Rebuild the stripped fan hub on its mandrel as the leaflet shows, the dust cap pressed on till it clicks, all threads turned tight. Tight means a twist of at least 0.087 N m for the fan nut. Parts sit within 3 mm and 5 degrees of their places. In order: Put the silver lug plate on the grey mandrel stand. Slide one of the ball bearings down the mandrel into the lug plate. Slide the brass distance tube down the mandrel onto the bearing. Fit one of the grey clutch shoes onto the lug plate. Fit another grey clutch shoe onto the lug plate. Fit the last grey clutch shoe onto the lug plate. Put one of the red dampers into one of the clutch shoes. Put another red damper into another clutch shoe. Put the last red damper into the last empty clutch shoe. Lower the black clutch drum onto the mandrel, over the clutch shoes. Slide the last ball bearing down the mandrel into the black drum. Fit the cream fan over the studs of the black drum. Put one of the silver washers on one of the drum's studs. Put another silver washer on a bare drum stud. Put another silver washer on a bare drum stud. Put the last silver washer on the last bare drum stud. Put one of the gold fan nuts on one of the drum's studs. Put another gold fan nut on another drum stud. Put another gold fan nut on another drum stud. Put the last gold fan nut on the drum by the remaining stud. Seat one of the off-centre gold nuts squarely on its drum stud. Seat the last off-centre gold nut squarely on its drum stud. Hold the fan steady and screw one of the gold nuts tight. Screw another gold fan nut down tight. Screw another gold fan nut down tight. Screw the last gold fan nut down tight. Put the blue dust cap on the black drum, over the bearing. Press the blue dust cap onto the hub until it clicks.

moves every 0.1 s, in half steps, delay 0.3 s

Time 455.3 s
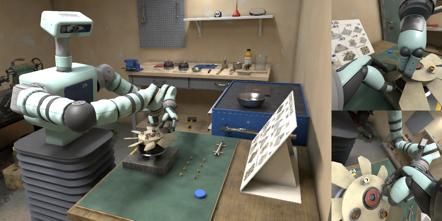C520 R486616512499600499517501599000t515530590i515549592m505537557e435571437 L496620517454576455430500572020t513484605i512438606m505464562e474617616

R497498498503592499500
R497498498501592498500
R497498498500592500500t501505498m500501498
R497498498500592500500
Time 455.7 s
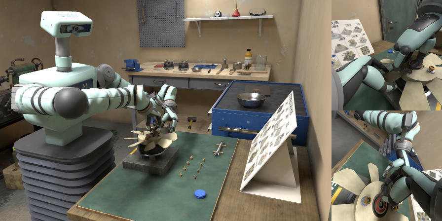C520 R485616511499600499576501565000t515530590i515549592m505537555e432559433 L496620517454576455430500572020t513483605i512438606m505464562e474617616

R496498500499592497500
R496498500499586497500
R496498500498552499500
R497498501500518500500
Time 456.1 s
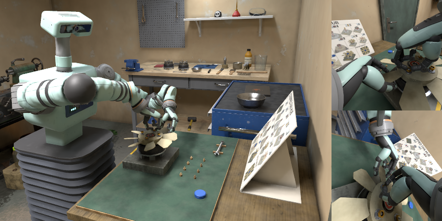C520 R485616511499600500600501500000t515530590i515549592m505538553e436551441 L496620517454576455430500572020t513483605i512438606m505464562e474617616

hold
R497498498
R498498499498496499500t500504498i501495497
R497496501498484499500t500501499i500498499
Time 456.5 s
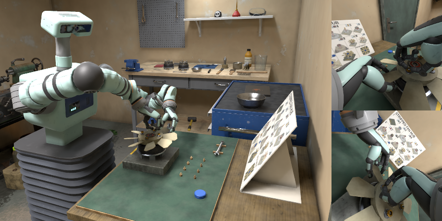C520 R485616511500600501595500467000t515530590i515549592m505538552e441545452 L496620517454576455430500572020t513483605i512438606m505464562e474617616

R497496501500466500500t500499500i500501500
R498498499501436503500i500502500
R497498498499408502500t500498500i500503500e464544424
R497498498500396500500t500497500
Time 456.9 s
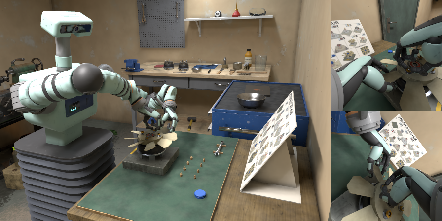C520 R485616511500600500597500476001t515530590i515548592m505538552e440546451 L496620517454576455430500572020t513484605i512438606m505464562e474617616

R498498499501394498500t500498500i500502500
R500498500503396499500i499501500
R500496500502398501500
R500496500502398501500i500501500m500500501
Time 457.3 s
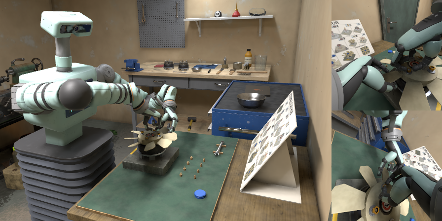C520 R485617511499600498590502544004t515528590i515551592m505538552e434554437 L496620517454576455430500572020t513484605i512439606m505464562e474618616

R499498502502396501500m500499504
R498498503502394501500
R498498503502398501500m500499503
R498496503502434501500m500500502
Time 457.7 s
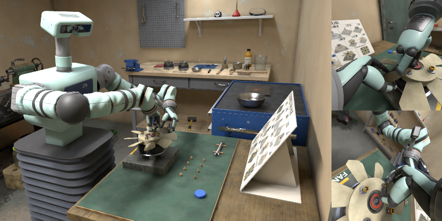C520 R485616511500600498533502594006t515527590i515553592m505538553e432562433 L496620517454576455430500572020t513484605i512438606m505464562e474617616

R496496502502476501500m500500504
Ri500499499m500500504
Rt499500500m500500504
Rt499501501i500497500m500500503
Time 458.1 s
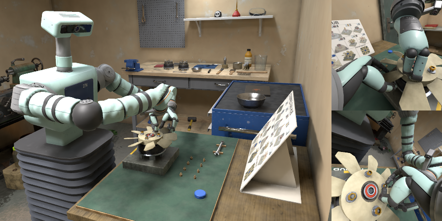C520 R486616512500600500474500596005t515527590i515553592m505537557e439571442 L496620517454576455430500572020t513484605i512438606m505464562e474617616

Rt499504500i500495500
Rt500504500
Rt500504500i500499500
Rt500503500i500501500
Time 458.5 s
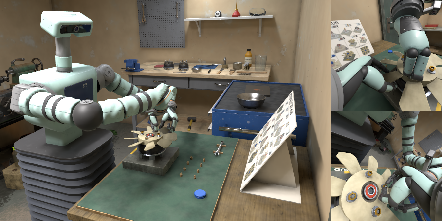C520 R485616512500600500473500596004t515527591i515551592m505536562e439572442 L496620517454576455430500572020t513484605i512439606m505464562e474617616

Rt500498500i500499500
Rt501500499i501496498m500500499
Rt501501498i501494497m500500498
Ri501495498m500500497
R498498499500504500500t500503499i501495498m500500497
R497498498500514500500t500504498i501494497m500500497
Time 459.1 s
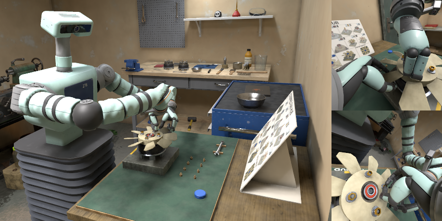C520 R485616512500600500473500596000t515530590i515550592m505536562e439571443 L496620517454576455430500572020t513484605i512438606m505464562e474618616

R497498498500544500500t500505498m500500497
R498498496500574500500i501493497
R498498496500590500500m500500497
R498498496501592498500
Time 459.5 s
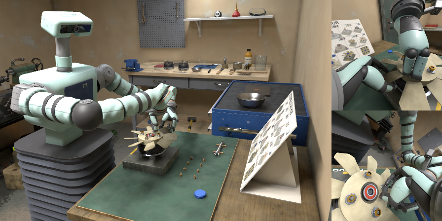C520 R485616512500600500478500598000t515530590i516549592m505536559e439571442 L496620517454576455430500572020t513484605i512438606m505464562e474618616

R498498496501592498500m500500498
R497498498503592499500
R497498498503592499500m500501498
R495498497500592500500
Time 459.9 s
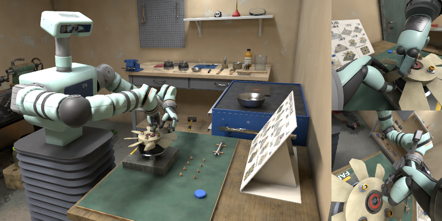C520 R486616511500600499540501592000t515530590i515549592m505536555e433564434 L496620517454576455430500572020t513483605i512438606m505464562e474618616

R496498500500592500500
R496498500501592498500
R496498500501592498500
R496498500498588499500
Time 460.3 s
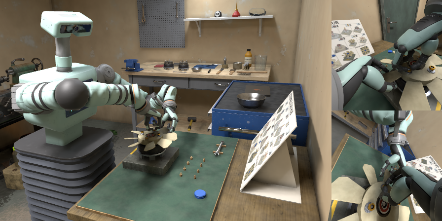C520 R485617511499600499590501544000t515530590i515549592m505537553e433552436 L496620517454576455430500572020t513483605i512438606m505464562e474618616

R496498500498556499500
R497498498498522499500
hold
R497498498
